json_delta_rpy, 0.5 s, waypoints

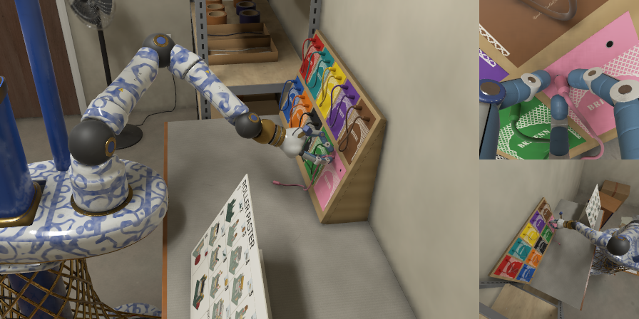R 715 85 175, 90 -7 -43, -42 -41 -81, 20, tips 0 -18 147, 16 9 147, -15 9 147. Base. Camera 327 -1026 963, 10 81 -57, 99 -12 -1

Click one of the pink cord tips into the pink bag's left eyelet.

{"arm": {"position": {"x": -0.8, "y": 0.0, "z": -1.5}, "rotation": {"roll": -0.1, "pitch": 0.2, "yaw": 0.0}, "thumb": {"thumb_x": 0.0, "thumb_y": -0.5, "thumb_z": 0.3}, "index": {"index_x": -0.5, "index_y": 0.5, "index_z": 0.0}, "middle": {"middle_x": -0.9, "middle_y": 0.0, "middle_z": 0.0}}}
